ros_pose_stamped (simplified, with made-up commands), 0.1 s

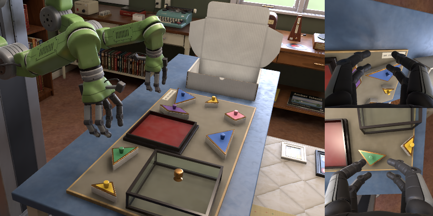R 521 -232 135, 27 1 -96, -2 -100 -1, 48, tips 18 -37 147, 18 27 147, -18 27 147, -18 -27 147. L 486 212 91, 1 28 -96, -5 96 28, 47, tips 18 36 147, 18 -27 147, -18 -27 147, -18 27 147. Base. Camera 934 -919 620, -31 83 -46, 92 38 6
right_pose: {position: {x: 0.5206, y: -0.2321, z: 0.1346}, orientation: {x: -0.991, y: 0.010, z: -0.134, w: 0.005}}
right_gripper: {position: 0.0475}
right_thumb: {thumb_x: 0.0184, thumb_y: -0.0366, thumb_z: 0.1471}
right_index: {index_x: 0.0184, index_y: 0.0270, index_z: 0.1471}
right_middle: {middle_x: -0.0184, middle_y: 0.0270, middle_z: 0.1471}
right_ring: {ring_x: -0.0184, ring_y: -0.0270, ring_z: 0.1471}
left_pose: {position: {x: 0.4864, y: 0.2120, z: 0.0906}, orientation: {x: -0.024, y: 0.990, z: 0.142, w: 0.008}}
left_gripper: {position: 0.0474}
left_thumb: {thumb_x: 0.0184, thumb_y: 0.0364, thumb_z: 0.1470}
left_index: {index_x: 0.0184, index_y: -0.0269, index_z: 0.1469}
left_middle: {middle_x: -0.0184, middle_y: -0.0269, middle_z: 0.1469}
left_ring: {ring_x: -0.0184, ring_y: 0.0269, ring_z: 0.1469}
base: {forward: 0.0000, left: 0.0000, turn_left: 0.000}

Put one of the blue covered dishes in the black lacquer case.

right_pose: {position: {x: 0.5388, y: -0.2600, z: 0.1431}, orientation: {x: -0.985, y: 0.049, z: -0.167, w: -0.002}}
right_gripper: {position: 0.0361}
right_thumb: {thumb_x: 0.0184, thumb_y: -0.0274, thumb_z: 0.1461}
right_index: {index_x: 0.0184, index_y: 0.0246, index_z: 0.1461}
right_middle: {middle_x: -0.0184, middle_y: 0.0246, middle_z: 0.1461}
right_ring: {ring_x: -0.0184, ring_y: -0.0246, ring_z: 0.1461}
left_pose: {position: {x: 0.5061, y: 0.2266, z: 0.0922}, orientation: {x: 0.147, y: 0.974, z: 0.169, w: -0.016}}
left_gripper: {position: 0.0386}
left_thumb: {thumb_x: 0.0184, thumb_y: 0.0314, thumb_z: 0.1470}
left_index: {index_x: 0.0184, index_y: -0.0253, index_z: 0.1470}
left_middle: {middle_x: -0.0184, middle_y: -0.0253, middle_z: 0.1470}
left_ring: {ring_x: -0.0184, ring_y: 0.0253, ring_z: 0.1470}
base: {forward: -0.0002, left: -0.0002, turn_left: 0.000}
